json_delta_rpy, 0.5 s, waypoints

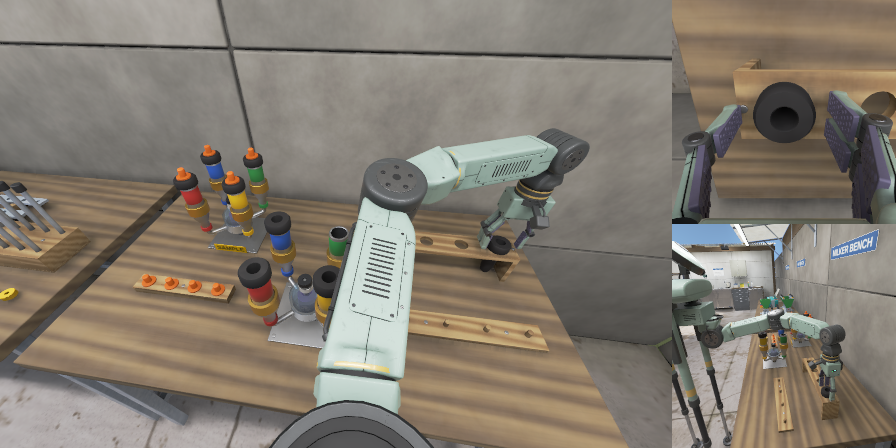R 753 -343 120, 0 0 -100, 0 100 0, 76. Base. Head 8 42. Camera 239 12 592, 74 10 -67, 14 -99 0

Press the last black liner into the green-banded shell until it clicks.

{"arm": {"position": {"x": -0.2, "y": 0.3, "z": -4.6}}}
